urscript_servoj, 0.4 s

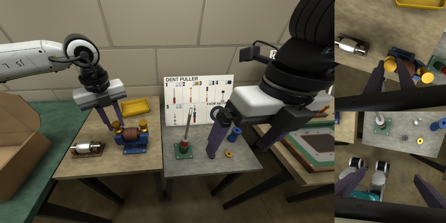R joints 116 56 -83 134 -59 100 -99, 280 -199 213, 0 0 -100, 0 -100 0, 128. L joints 105 36 -97 99 -78 90 -92, 462 150 138, 0 0 -100, 43 -90 0, 31. Torso joints 321. Base. Camera 152 -9 476, 73 -9 -68, -12 -99 0
servoj([2.0332, 0.9812, -1.4563, 2.3384, -1.0326, 1.7380, -1.7227]) # right
rq_move(0) # right
servoj([1.8376, 0.6231, -1.6976, 1.7210, -1.3532, 1.5702, -1.6078]) # left
rq_move(193) # left
set_torso([0.321])
set_base([0.000, 0.000, 0.0000])

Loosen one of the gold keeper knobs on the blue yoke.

servoj([2.0344, 0.9825, -1.4551, 2.3368, -1.0307, 1.7396, -1.7244]) # right
servoj([1.8920, 0.6135, -1.7667, 1.7196, -1.3133, 1.5275, -0.6582]) # left
rq_move(219) # left
set_base([0.000, 0.000, 0.0001])
